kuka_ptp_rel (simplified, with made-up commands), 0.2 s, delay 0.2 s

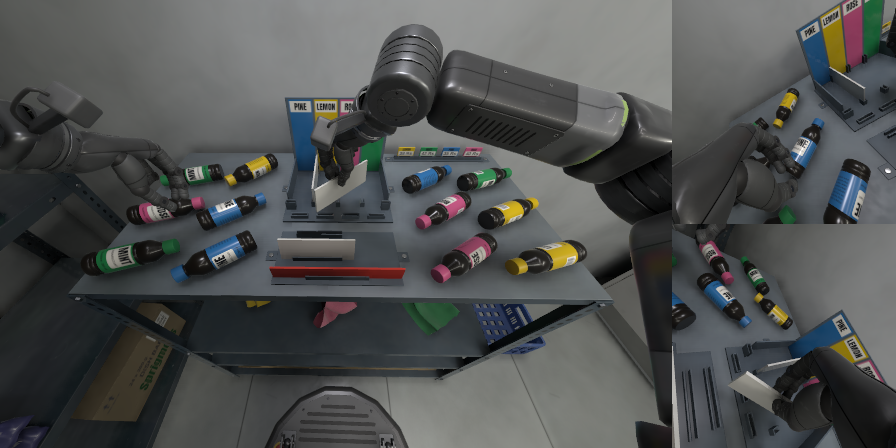R joints 111 26 -82 102 78 -72 36, 505 10 1024, 10 -6 -99, 73 68 3, 0, tips 15 39 124, 24 53 126, 6 54 125, -10 42 56, -22 42 51. L joints 120 79 -84 125 88 -79 52, 425 291 1036, 0 -17 -98, -100 -1 0, 14, tips 15 -33 125, 24 -61 125, 7 -62 125, -10 -40 66, -21 -39 60. Torso joints 206. Base. Head 2 40. Camera 142 4 1290, 67 2 -74, 3 -100 0

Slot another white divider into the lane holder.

R: PTP_REL {A1 -2.13, A2 -0.78, A3 2.73, A4 -9.97, A5 9.97, A6 -1.59, A7 -22.96}
R: GRIP(0.2)
L: PTP_REL {A1 0.18, A2 0.01, A3 0.14, A4 -0.02, A5 0.16, A6 -0.17, A7 -0.03}
L: GRIP(13.7)
SET_torso({t1 -1.0})
